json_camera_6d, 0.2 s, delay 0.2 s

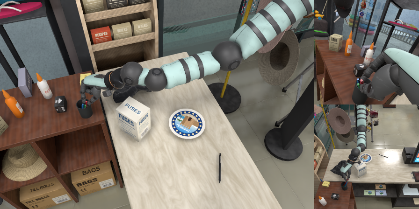R -257 -15 966, -40 69 61, -80 -59 15, 0, tips 14 37 124, 21 53 125, 5 44 64, -12 42 56, -27 39 52. Base. Camera 866, 0 -61 -79
{"arm": {"position": [-0.257, -0.015, 0.966], "rotation": [-0.460, 0.422, -0.781, -0.795, -0.587, 0.150], "gripper": 0.000, "thumb": [0.014, 0.037, 0.124], "index": [0.021, 0.053, 0.125], "middle": [0.005, 0.044, 0.064], "ring": [-0.012, 0.042, 0.056], "little": [-0.027, 0.039, 0.052]}, "base": [0.000, 0.000, 0.000]}

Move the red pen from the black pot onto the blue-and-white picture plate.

{"arm": {"position": [-0.243, -0.030, 0.907], "rotation": [-0.460, 0.423, -0.781, -0.795, -0.587, 0.151], "gripper": 0.000, "thumb": [0.017, 0.049, 0.120], "index": [0.020, 0.041, 0.120], "middle": [0.005, 0.044, 0.063], "ring": [-0.012, 0.043, 0.056], "little": [-0.027, 0.039, 0.051]}, "base": [0.000, 0.000, 0.000]}
